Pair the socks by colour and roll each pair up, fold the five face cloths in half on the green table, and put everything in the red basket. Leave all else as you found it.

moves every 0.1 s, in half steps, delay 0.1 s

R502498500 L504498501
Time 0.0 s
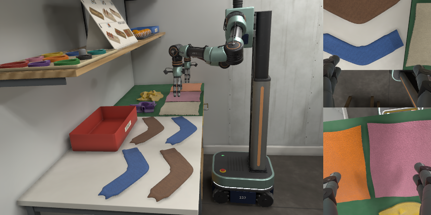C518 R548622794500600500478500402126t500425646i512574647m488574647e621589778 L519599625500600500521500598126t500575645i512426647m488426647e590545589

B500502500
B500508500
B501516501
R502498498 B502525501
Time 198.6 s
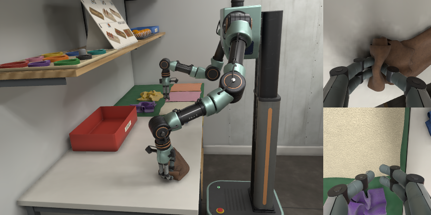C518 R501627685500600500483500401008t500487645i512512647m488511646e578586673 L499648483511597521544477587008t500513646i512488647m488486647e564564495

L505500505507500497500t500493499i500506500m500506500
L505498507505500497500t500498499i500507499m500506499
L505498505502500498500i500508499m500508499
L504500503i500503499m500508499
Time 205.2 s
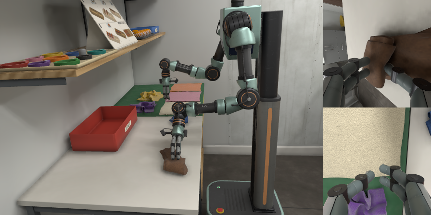C518 R501627685500600500483500401008t500487645i512512647m488511646e578586673 L507642505486567427513574565024t500522645i512480646m488480646e593588534

L505498517529500495500
L507498519532500493500
L506496521532500493500
L506494523532500493500
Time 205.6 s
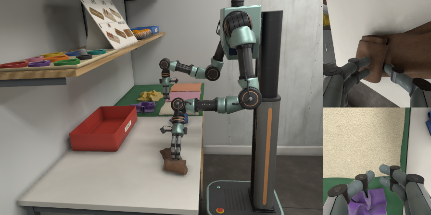C518 R502627685500600500483500401008t500487645i512512647m488511646e578586673 L508642509488581442516559579024t500521645i512480646m488480646e592587527

L506492523534500494500
L505490519534500494500
L504488511532500493500
L502478502530500493500
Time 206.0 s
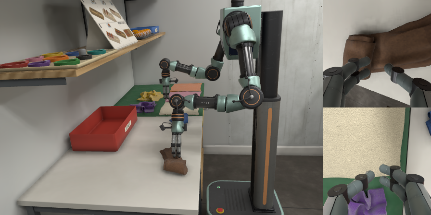C518 R501627685500600500483500401008t500487645i512512647m488511646e578586673 L509642514492592463518538591024t500521645i512480646m488480646e590583517

L501468496527500495500
L501460494527500495500
L499460492525500494500
L499466486525504494500
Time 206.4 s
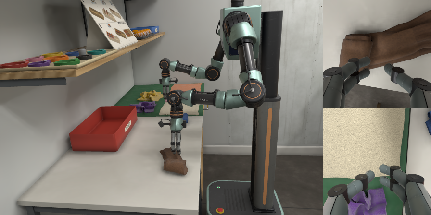C518 R501627685500600500483500401008t500487645i512512647m488511646e578586673 L509636514496598482520518596024t500521645i512480646m488480646e587573500

L498476477528508493500
L497484469526510492500
L494488464523510494500
L495492462519510495500
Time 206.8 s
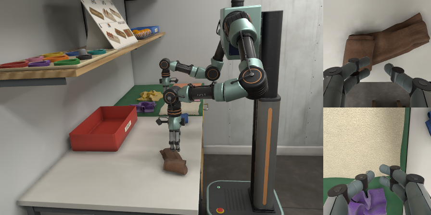C518 R501627685500600500483500401008t500487645i512512647m488511646e578586673 L508631510501600500525500597024t500521645i512480646m488480646e582557485

L494494464515508497500
L497496473511506498500
L499496484
L501496494502502500500
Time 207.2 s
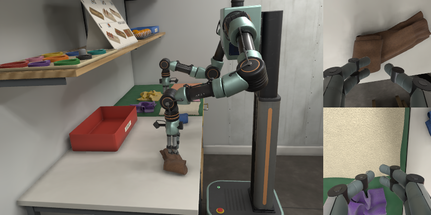C518 R501627685500600500483500401008t500487645i512512647m488511646e578586673 L506630503504599512530488595024t500521645i512480646m488480646e579549480

hold
hold
L502498500
hold
L501500496t500504500i500496500m500496500
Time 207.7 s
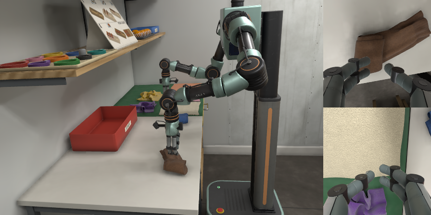C518 R501627685500600500483500401008t500487645i512512647m488511646e578586673 L506630502504599513531487594024t500521645i512480646m488480646e578548480

L500502490502502500500
L499508482t500503500
L499516473502504498500
L497522469504506499500
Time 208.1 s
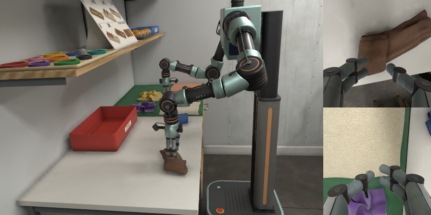C518 R501627685500600500483500401008t500487645i512512647m488511646e578586673 L506632499505599514532486594031t500525645i512476646m488476646e578548480

L497524471504508499500
L498528475504508499500
L500534488
L501536496502504500500
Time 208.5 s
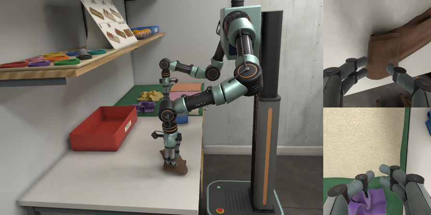C518 R501627685500600500483500401008t500487645i512512647m488511646e578586673 L505638493507598517537482591032t500525645i512476647m488476646e577554484

L502536500500502500500
L502530500
L504524503
L502516500
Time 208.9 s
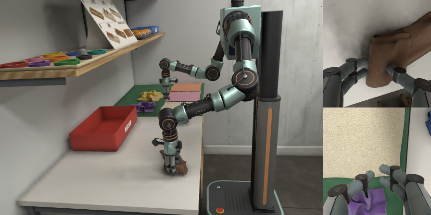C518 R501627685500600500483500401008t500487645i512512647m488511646e578586673 L505645492507598517538481591032t500525645i512476647m488476646e575561489

L502510502
L502504500
hold
L502500500
hold
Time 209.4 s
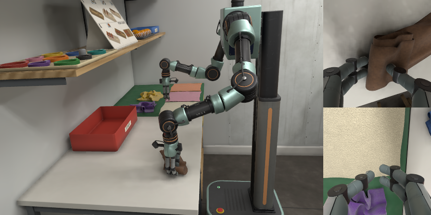C518 R502627685500600500483500401008t500487645i512512647m488511646e578586673 L505647492507598517538481591031t500525645i512476647m488476646e575562491

hold
Lt500501501
hold
L502500502502500500500t500496500i500505500m500505500
L504500503504500499500t500495500
L503500505507500497500t500495500i500505500
L503500505509500495500t500495500i500505500m500505500
L503502505511500496500t500495500i500505500m500505500
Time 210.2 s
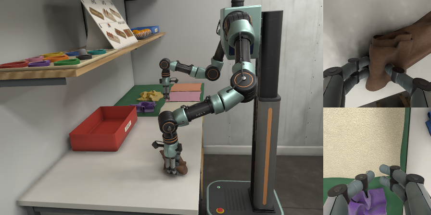C518 R502627685500600500483500401008t500487645i512512647m488511646e578586673 L505647493508598521538478590025t500522645i512480647m488480647e574563491

L505502505511500496500t500495500i500505500m500505500
L505500507509500495500t500499500i500506500m500505500
L505500507509500495500i500506500m500505500
L505500507511500496500i500507500m500506500
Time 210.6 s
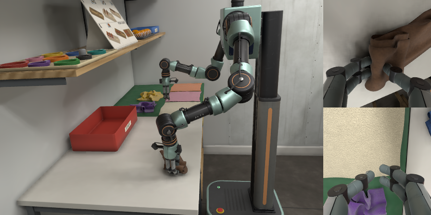C518 R501627685500600500483500401008t500487645i512512647m488511646e578586673 L505647494511596527537471588018t500519646i512483647m488483647e572563492

L505500507511500496500i500507499m500506499
L505500507509500495500i500508499m500506499
L505500507509500495500i500508499m500506499
L503500505507500497500i500507499m500505500
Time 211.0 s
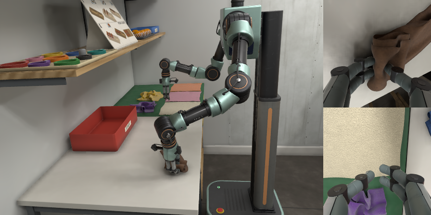C518 R501627685500600500483500401008t500487645i512512647m488511646e578586673 L506647495515593535536462585015t500521646i512489647m488489647e569564493

L503498505504500499500t500498499i500507499m500505500
Li500507499m500505500
Li500507499m500506499
Lt500498499m500506499
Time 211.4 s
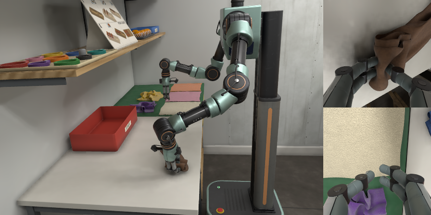C518 R501627685500600500483500401008t500487645i512512647m488511646e578586673 L506647496516591538535458584012t500523646i512494648m488493647e568565494

Lt500495499i500504499m500503499
Lt500491498i500505497m500504498
Lt500488496i500508496m500506497
L502498500498498502500t500488496m500507497
L502494500496498501500
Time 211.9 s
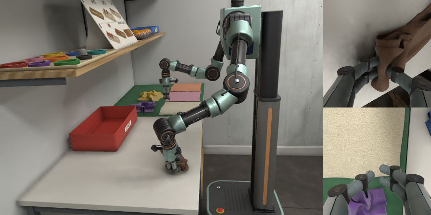C518 R501627685500600500483500401008t500487645i512512647m488511646e578586673 L506647496516591538535459584008t500522646i512497647m488496647e568565494

L502488500491498505500
L502480502482496507500m500506497
L504476503476492508500
L503472505474492510500
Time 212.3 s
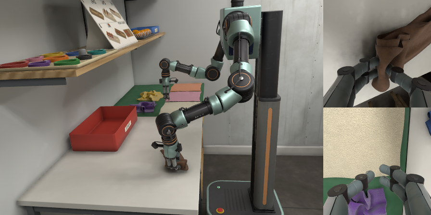C518 R501627685500600500483500401008t500487645i512512647m488511646e578586673 L506645495512595530534468588007t500521646i512497647m488497646e572563491

L503470505472492509500
L503472505472490509500
L503476507472490509500
L503478509472488509500
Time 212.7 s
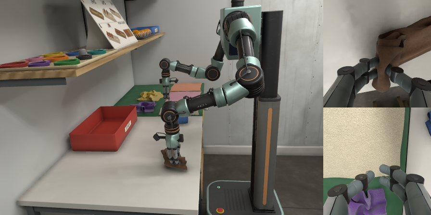C518 R502627685500600500483500401008t500487645i512512647m488511646e578586673 L506640496504599510529489595007t500521646i512497647m488496646e579556485

L502478511472486507500
L503480515473486505500
L502482521471486505500
L502484525471486505500
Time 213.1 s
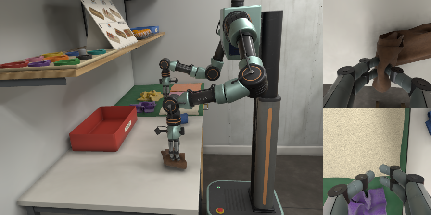C518 R501627685500600500483500401008t500487645i512512647m488511646e578586673 L506636498499599490520510597006t500520645i512497647m488496646e582556485

L502488525471486505500
L502492525471486505500
L501496529471484505500
L501500531471484503500
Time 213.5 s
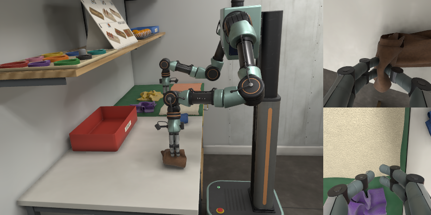C518 R501627685500600500483500401008t500487645i512512647m488511646e578586673 L506634502497595470509531595006t500520645i512497647m488496646e584569496

L500502535469484501500
L500504535470484499500
L500506535470484499500
L500508535469484501500
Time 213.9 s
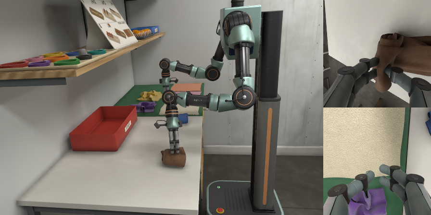C518 R501627685500600500483500401008t500487645i512512647m488511646e578586673 L506635509502587450498550587006t500520645i512497647m488496646e583583518

L502510535472486499500
L502512533474490499500
L501516529476494498500
L499522526478496498500
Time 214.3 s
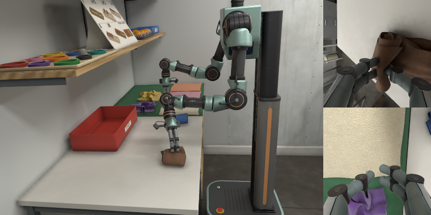C518 R501627685500600500483500401008t500487645i512512647m488511646e578586673 L506637515508576435491565575006t500519645i512497647m488496646e580589539

L500524522480496498500
L501520518484496499500
L500516512488498500500
L501510508
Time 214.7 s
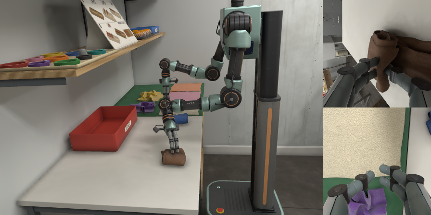C518 R501627685500600500483500401008t500487645i512512647m488511646e578586673 L505642520511566426490575565006t500519645i512497647m488496646e577590550

L503504505498500500500
hold
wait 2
Li500506497m500505498
L502496500502498500500t500496498i500497498m500496499
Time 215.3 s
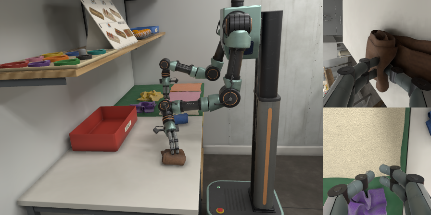C518 R502627685500600500483500401008t500487645i512512647m488511646e578586673 L505643521511565425490576564006t500519645i512497647m488496646e576590552

L502494502504498501500t500502500i500486499m500486500
L499494504504500501500t500504501i500483500m500483500
L502496502t500505501i500484500m500484500
hold
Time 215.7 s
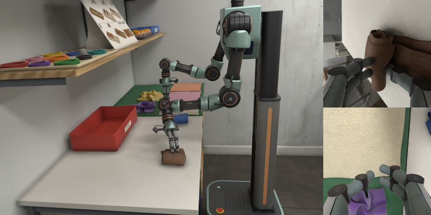C518 R501627685500600500483500401008t500487645i512512647m488511646e578586673 L505642521511566426490575565021t500522645i512483647m488483647e576590552

Lt500501500i500496500m500497500
Li500499500
Li500501500
L500498500502500500500m500501500
L501500504508500501500
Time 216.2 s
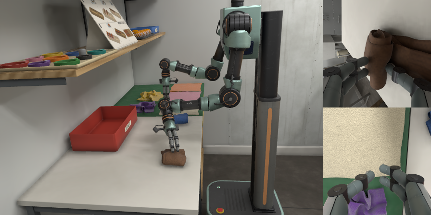C518 R501627685500600500483500401008t500487645i512512647m488511646e578586673 L505642521511566426490575566029t500524646i512477647m488477647e576590552

L501500508516500503500
L500500512524500502500
L499498516530500503500
L498496520533500506500
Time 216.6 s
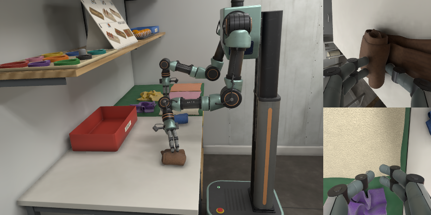C518 R501627685500600500483500401008t500487645i512512647m488511646e578586673 L505643523511574433489567573029t500524646i512478647m488478646e577590550

L498496524535500506500
L498494524535500506500
L498490524536500504500
L499486516536500504500
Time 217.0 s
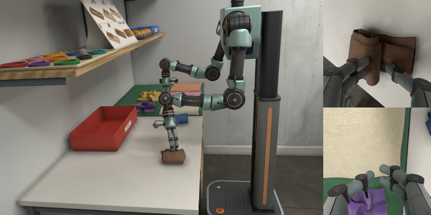C518 R502627685500600500483500401008t500487645i512512647m488511646e578586673 L504642529507590456486544589029t500524646i512478647m488478646e579590543

L499480508533498506500
L502470498530498505500
L503462494526500503500
L503458492524500502500
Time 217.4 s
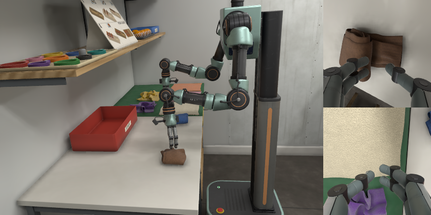C518 R501627685500600500483500401008t500487645i512512647m488511646e578586673 L504637531503597478485522596028t500524646i512478646m488478646e580587529

L502458490524502504500
L504468487524510502500
L506478479524518500500
L508486469522522500500
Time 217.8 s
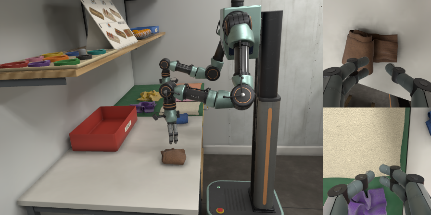C518 R501627685500600500483500401008t500487645i512512647m488511646e578586673 L504631529501600492487508599028t500524646i512478646m488478646e580580512

L507490463522524500500
L507494461520522500500
L507494461516520501500
L507494471512514502500
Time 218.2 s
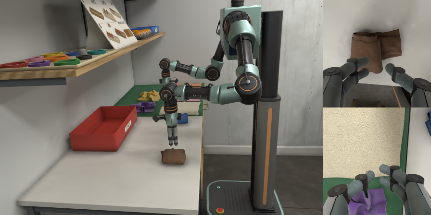C518 R501627685500600500483500401008t500487645i512512647m488511646e578586673 L505629522502600508504492600028t500524646i512478646m488478646e580566493

L505496481508508501500
hold
hold
hold
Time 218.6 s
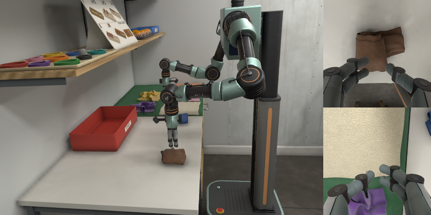C518 R501627685500600500483500401008t500487645i512512647m488511646e578586673 L506628518502599514511486598028t500524646i512478646m488478646e580558486

hold
hold
hold
L504498503
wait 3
L501502494500502500500t500504500i500496500m500496500
L499506486502504498500
